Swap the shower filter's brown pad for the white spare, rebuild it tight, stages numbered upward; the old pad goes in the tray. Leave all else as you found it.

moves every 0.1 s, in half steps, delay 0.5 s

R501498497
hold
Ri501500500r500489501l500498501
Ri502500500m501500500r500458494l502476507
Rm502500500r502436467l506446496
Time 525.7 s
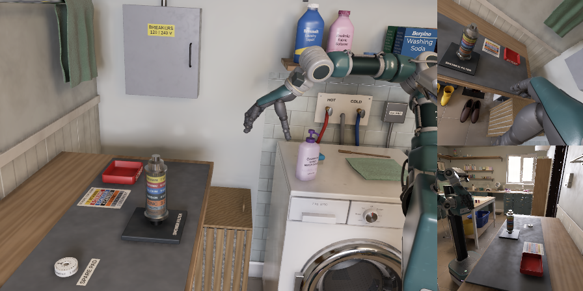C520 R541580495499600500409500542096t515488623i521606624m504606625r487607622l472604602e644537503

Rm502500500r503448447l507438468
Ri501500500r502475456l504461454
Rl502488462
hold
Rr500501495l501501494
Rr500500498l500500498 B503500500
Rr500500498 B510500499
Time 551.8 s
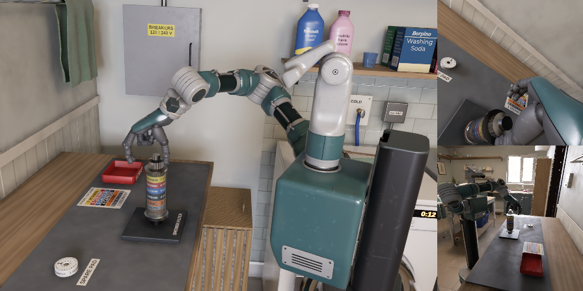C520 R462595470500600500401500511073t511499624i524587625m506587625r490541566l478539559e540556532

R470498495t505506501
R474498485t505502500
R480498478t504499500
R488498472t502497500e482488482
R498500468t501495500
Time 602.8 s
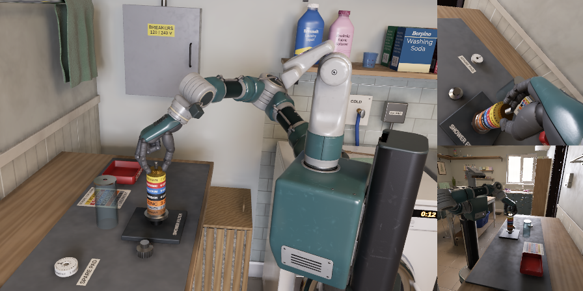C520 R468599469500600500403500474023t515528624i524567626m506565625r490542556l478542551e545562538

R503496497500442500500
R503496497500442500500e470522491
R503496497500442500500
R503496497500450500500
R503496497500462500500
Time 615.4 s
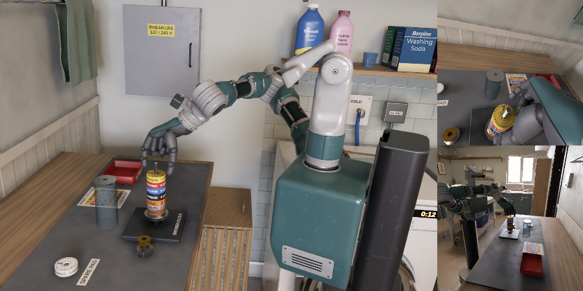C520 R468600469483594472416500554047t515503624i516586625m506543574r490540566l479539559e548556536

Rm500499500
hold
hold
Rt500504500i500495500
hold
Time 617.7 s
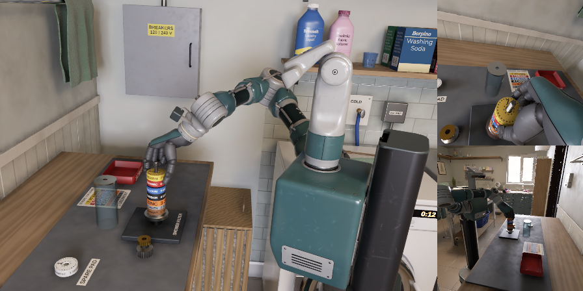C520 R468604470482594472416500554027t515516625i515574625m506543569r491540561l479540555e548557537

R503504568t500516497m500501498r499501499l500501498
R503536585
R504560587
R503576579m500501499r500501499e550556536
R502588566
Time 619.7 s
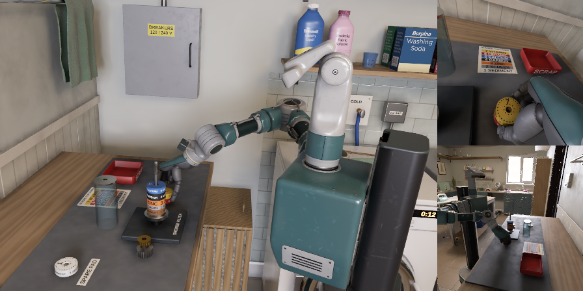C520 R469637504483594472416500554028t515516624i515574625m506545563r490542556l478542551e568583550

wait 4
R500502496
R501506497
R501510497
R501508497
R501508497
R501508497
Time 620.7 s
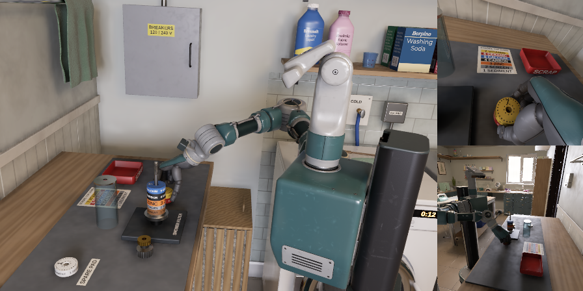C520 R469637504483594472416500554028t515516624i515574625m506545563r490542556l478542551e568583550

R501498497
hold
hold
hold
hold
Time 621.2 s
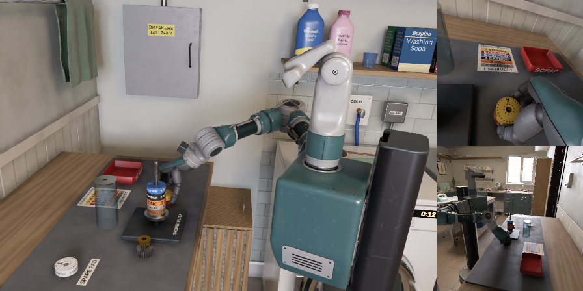C520 R469639504482594472416500554028t515517624i515574625m506545563r490542556l478542551e568583550

hold
Rt501514498i501486497r500501500
Rt500506499i500494499
Rt500499500i500501500r500499500
Rt500499500r500499500
R501500497t500499500i501502500
Rt500498500i500502500
Rt500496500i500504500
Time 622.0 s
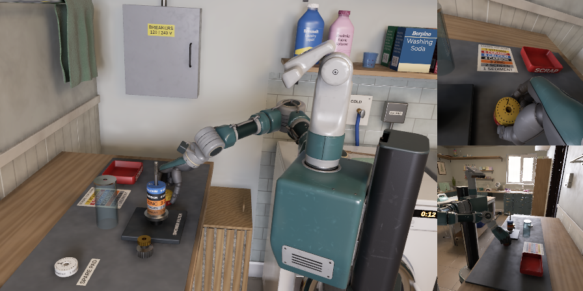C520 R469639504483594472416500554028t515517624i515574625m506545563r490543556l478542551e568584550

Rt500493500i500508500m500499505r500500503l500499503
Rt500495500m500498507r500499504
Rm500499508r500499507l501498506
Rm500500506l500499503
R501488497m500500505r500499504
R501472497t500501500r500499503l500500502
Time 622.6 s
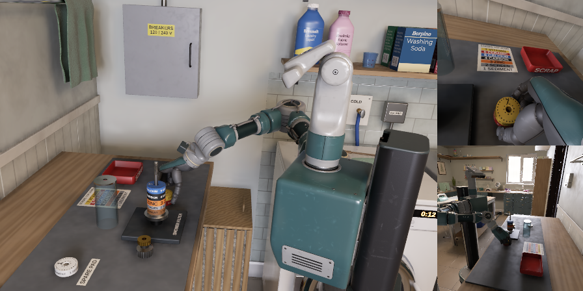C520 R469639504483594472416500554033t515513624i515577625m506545563r490542556l478542551e568584550

R500448496t500501500r500500502
R501428493r500500502
R500410480l500500502
R500400463e486452488
R498400444e473444483
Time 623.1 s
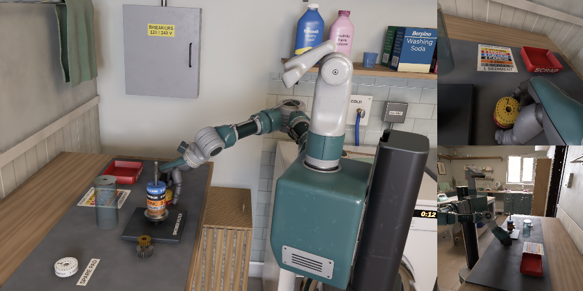C520 R469638504483594472416500554041t515508624i515584625m506543573r490540564l478540556e568583550

R497406432l501500501e465442478
R499414420
R499420414
R500428411
R500436411
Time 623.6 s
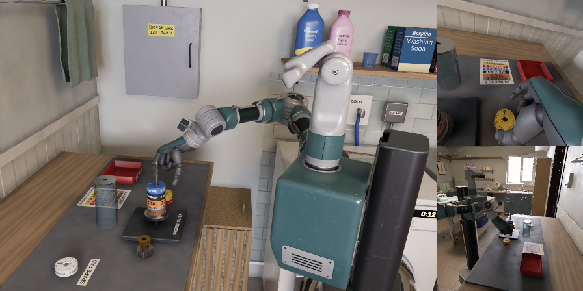C520 R469620501482594472416500554040t515509624i515584625m506543574r490540566l478539559e567576549

R500452426e463452463
R499468446
R501484471500498500500
hold
hold
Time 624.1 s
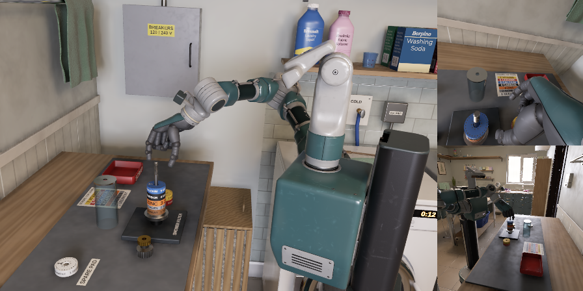C520 R468598481482594472416500554040t515509624i515584625m506543574r490540566l479539560e555561541

hold
hold
hold
R500500496
hold
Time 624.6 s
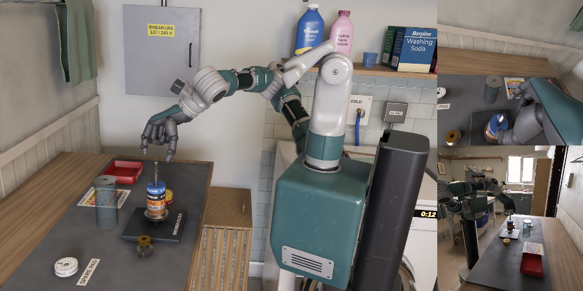C520 R468590470483594472415500553040t515509624i515584625m506543574r490540566l479539560e549553535

R500500496
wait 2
R501514497
R501532497
R501560497
R501578497
R501586497e488534512
R501578497e489528509
R503560497
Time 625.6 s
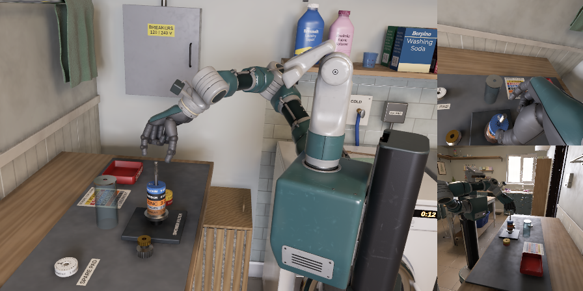C520 R468592469483594472415500553040t515509624i515584625m506543574r490540566l479539560e549554536

R503538497
R501518497
R501506497
hold
hold
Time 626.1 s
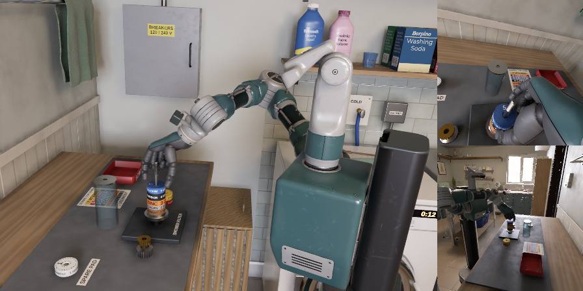C520 R468610470483594472415500553040t515509624i515584625m506543574r490540566l479539560e546560538

hold
Rt500502500i500497500
Rt500505500i500495500
hold
Rt500504500i500495500
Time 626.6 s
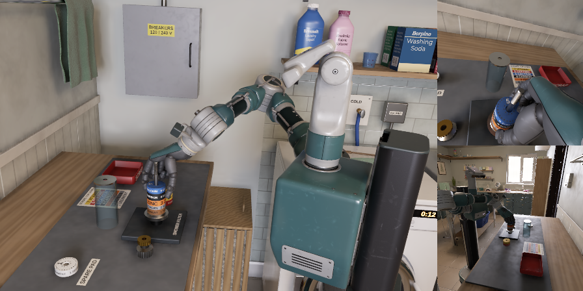C520 R468615470483594472415500553040t515509624i515584625m506543574r490540566l479539560e545563538

Rt500504500i500495500
Ri500495500
Rt500504500i500495500
Rt501500500i500499500
Rt500506499i500495499m500500499r500500499l500500499
Rt501511498i501489498m500500497r500500497l500500497
R501496497t500515498i501486498
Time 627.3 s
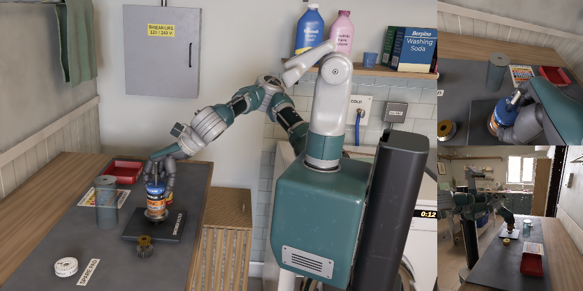C520 R468615470483594472415500553031t515514624i515578625m506543574r490540566l479539560e545563538

R501484497m500500497r500500497
R501468497t501515498i502485497m500500497r500500497l501500498
R501450497m500500497l501501498
R501434497m500500497r500500497l501501498
R499426498m500500497r500500497l500500498e518468490
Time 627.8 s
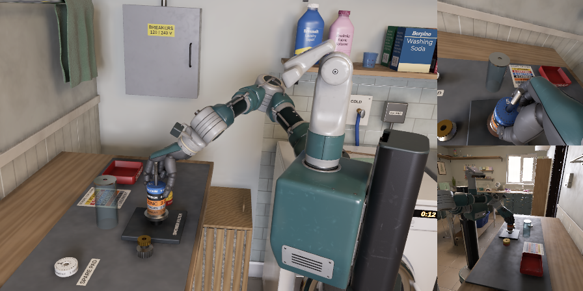C520 R468615470483594472415500553028t515517624i515575625m506543572r490540564l479539558e545563538

R499424498
R501426497m500500497r499501497l500500498
R502430499
R502446514
R500466532m500501498r500501499l500501499
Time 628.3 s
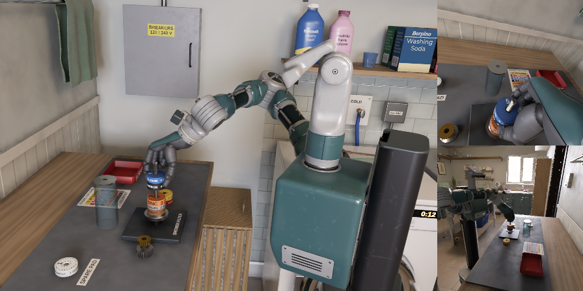C520 R468604470483594472415500553027t515517624i516574625m506543568r491540560l479540555e548557537

R501500560
R502528582e548540536
R502552588r500501499l500501499
R504564583
R503578570503502501500
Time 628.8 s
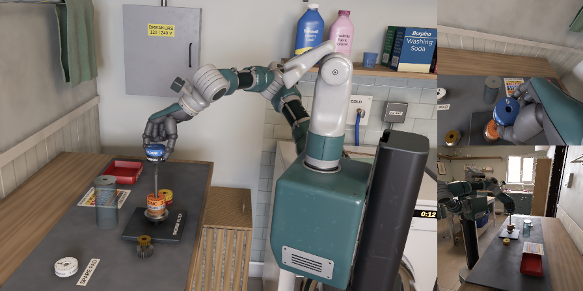C520 R468587472483594472415500553027t515517624i516574625m506543564r490541557l479540552e552554536

R502586562
R501594549e533552521
R502598540500500500500e528546516
R502590525
R503576512
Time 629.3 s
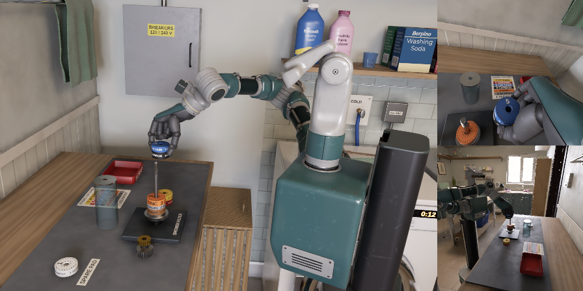C520 R469596491483594472415501553028t515517624i516574625m506544563r490542556l478542551e562564544

R503554501
R501534497
R501516497
hold
hold
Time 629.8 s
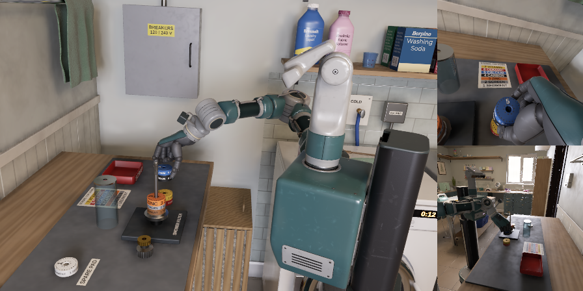C520 R469622504483595472416500554028t515517624i516574625m506544563r490542556l478542551e569578550

hold
hold
hold
hold
R499498498
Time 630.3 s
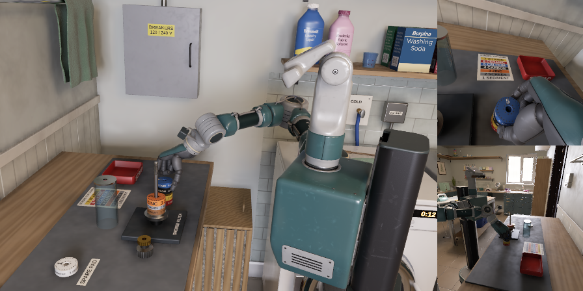C520 R469629504482595473416500554028t515517624i516574625m506544563r490542556l478542551e569580550

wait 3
R503500497
R503502497
R503506497
R501508497
R501508497
R501508497
R500508496
R501498497
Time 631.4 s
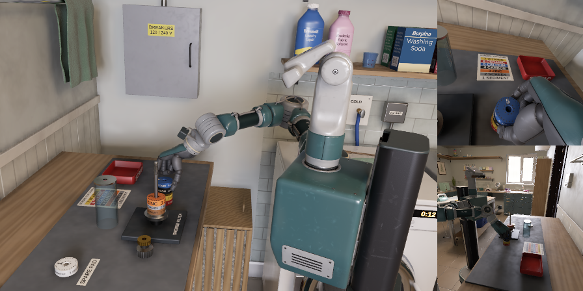C520 R469629504482595473416500554028t515517624i516574625m506544563r490542556l478542551e569580550

hold
hold
hold
hold
hold
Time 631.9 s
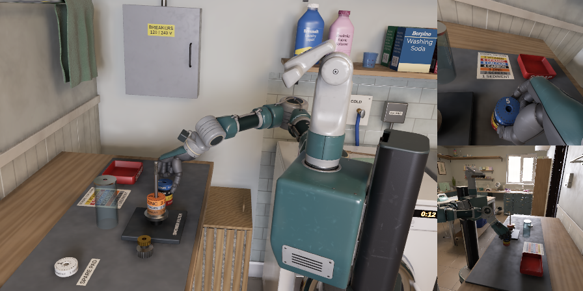C520 R469631504482594473416500554028t515517624i516574625m506544563r490542556l478542551e569581550

Rt500513498i501488498r500501500
R500500496t500505499i500495499
Rt500499500i500501500r500499500
Rt500499500r500499500
Rt500498500i500501500
Rt500498500i500502500
Rt500496500i500505500m500500501
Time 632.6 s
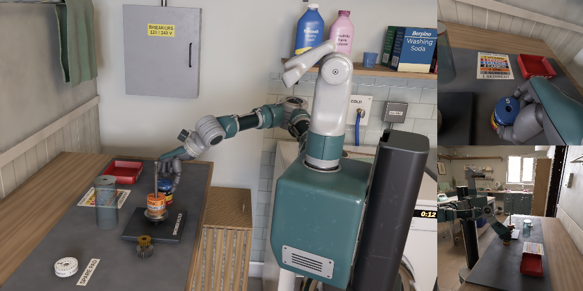C520 R469630505482595473416500554028t515517624i516574625m506544563r490542556l478542551e569581550

Rt500494500i500508500m500499505r500498503l500500503
Ri500507500m500498507r500499506l501498505
Rt500497500m500499507r500499505l501497505
Rm500500506l501498504
Rm500501504r500500502l500500503
R501498497m500501503r500500502l500500502
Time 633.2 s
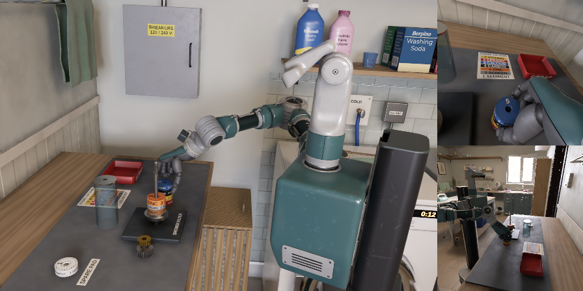C520 R469631504482595473416500554036t515511624i515580625m506544564r490541557l478542552e568581550

R501488497l500500502
R501474497r500500502
R500454496r500500502
R501436493
R501422476r500500501
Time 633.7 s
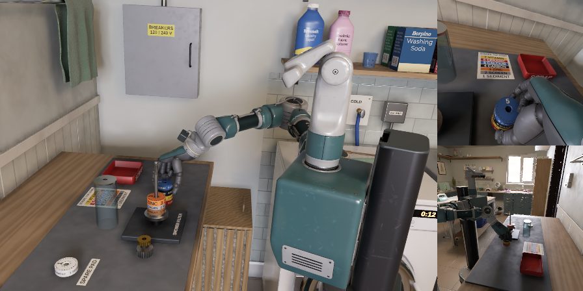C520 R469631504482595473416500554041t515508624i515584625m506543573r490540563l479540558e568581550

R499416457e479456487
R499418435e466448482
R498424423e458446476
R499432416
R499436414
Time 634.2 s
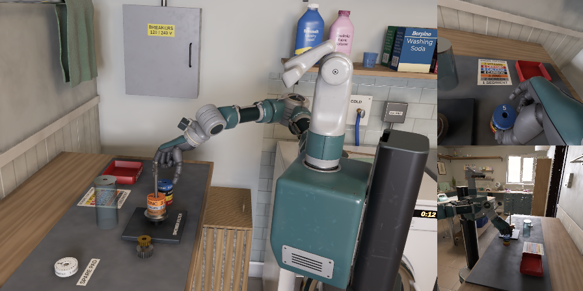C520 R469618503482594473416500554041t515508624i515584625m506544574r490540565l479539559e568577549

R499444414
R499450416
R500462433
R501476456e480474478
R500488478e494484490
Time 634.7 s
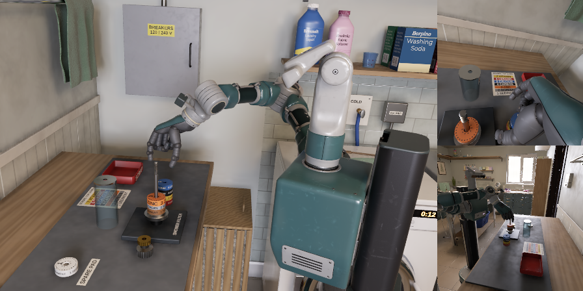C520 R469600486482595473416500554041t515508624i515585625m506544574r490540565l479539559e559565544

R501496491
hold
hold
hold
hold
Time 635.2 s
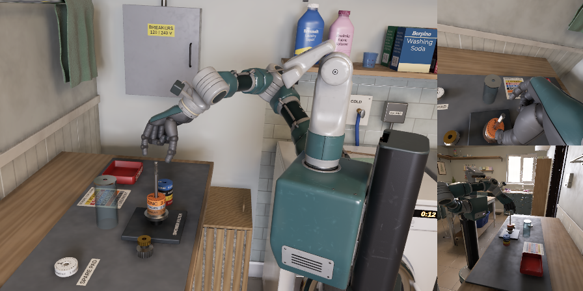C520 R468590470482595473416500554041t515508624i515585625m506544574r490540565l479539559e549555536

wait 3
R501514497
R501532497
R502558499
R502576499
R501588497e488536512
R500590496e487534510
R502586495
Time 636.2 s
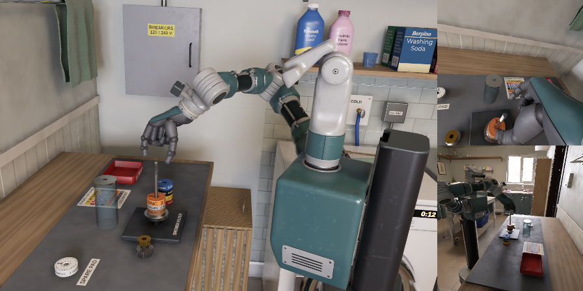C520 R468592469482595473416500554041t515508624i515585625m506544574r490540565l479539559e548554536

R503578497
R503558497
R501538497
R501518497
hold
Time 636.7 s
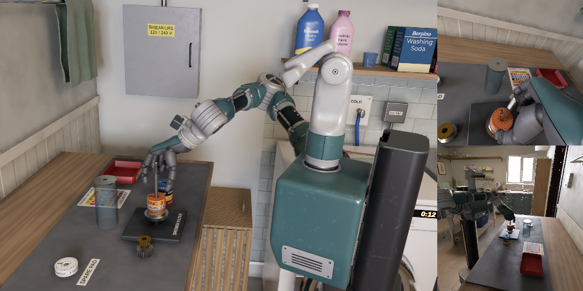C520 R468615470482595473416500554041t515508624i515585625m506544574r490540565l479539559e544564538

hold
hold
hold
hold
R499500498
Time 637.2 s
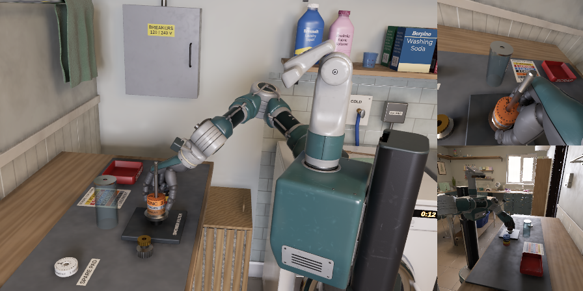C520 R468624470482595473416500554041t515508624i515585625m506544574r490540565l479539559e542569539

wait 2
R501498497
hold
Rt500503500i500497500
Rt500505500i500495500
Ri500495500
Rt500504500i500495500
Rt500504500i500495500
Ri500495500
Rt500504500i500495500
Rt500504500i499500500
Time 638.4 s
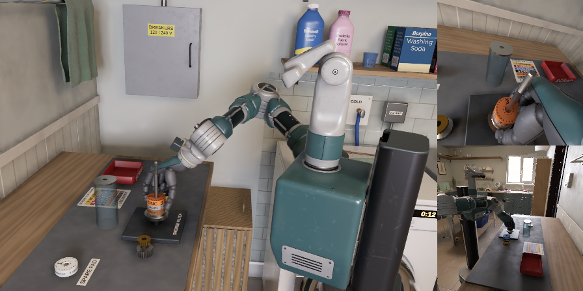C520 R468624470482595473416500554038t515510624i515582625m506544574r490540565l479539559e542569539

Ri500496500
Rt500509499i501490499m500500497r500501498l500500498
R501498497t501513498i502485497r500500497
R501486497m500500497l501500497
R501468497t501516498i502485497m500500497r500500497
